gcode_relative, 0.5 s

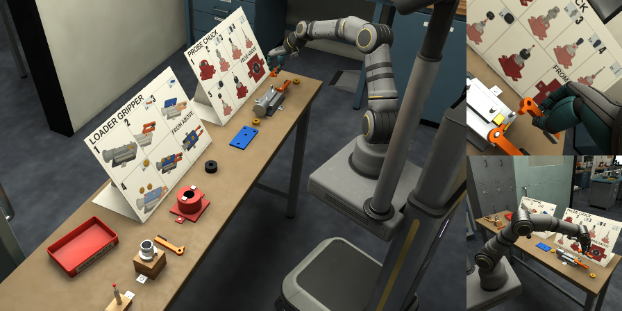R 590 -130 99, 0 0 -100, 96 27 0, 8, tips 13 28 104, 17 48 105, 3 49 105. Base. Camera -369 1093 1048, 52 -53 -67, -72 -70 1

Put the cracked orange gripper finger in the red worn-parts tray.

G91 G1 X-28.5 Y70.7 Z17.6 A-0.1 B-0.1 C-11.0 S0.0
